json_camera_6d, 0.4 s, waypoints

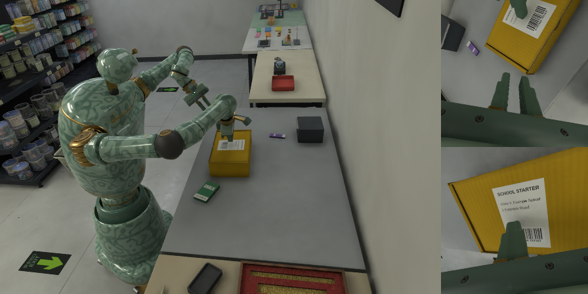R 42 -36 1279, 13 59 80, -9 81 -58, 0. L -48 -163 1346, 62 74 25, -78 59 20, 16. Base. Camera 805, -9 -82 -57
{"right": {"position": [0.042, -0.036, 1.279], "rotation": [0.987, -0.004, -0.160, -0.091, 0.808, -0.582], "gripper": 0.000}, "left": {"position": [-0.048, -0.163, 1.346], "rotation": [-0.002, 0.325, -0.946, -0.782, 0.589, 0.204], "gripper": 0.016}, "base": [0.000, 0.000, 0.000]}

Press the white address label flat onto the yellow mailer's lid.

{"right": {"position": [0.043, -0.021, 1.289], "rotation": [0.987, -0.003, -0.158, -0.090, 0.808, -0.582], "gripper": 0.000}, "left": {"position": [-0.048, -0.163, 1.346], "rotation": [-0.001, 0.327, -0.945, -0.781, 0.590, 0.205], "gripper": 0.016}, "base": [0.000, 0.000, 0.000]}
